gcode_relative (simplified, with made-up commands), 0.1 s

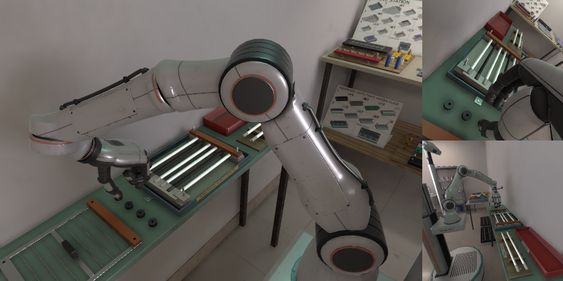R 593 129 961, 0 -1 -100, -3 -100 1, 36, tips 21 37 176, 34 95 178, 9 95 178, -14 57 94, -30 55 84. Base. Camera 2 470 1570, 53 -62 -58, -77 -64 -2

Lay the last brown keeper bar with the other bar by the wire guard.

G91 G1 X-0.5 Y-23.1 Z-0.1 A0.2 B0.0 C0.1 S36.4
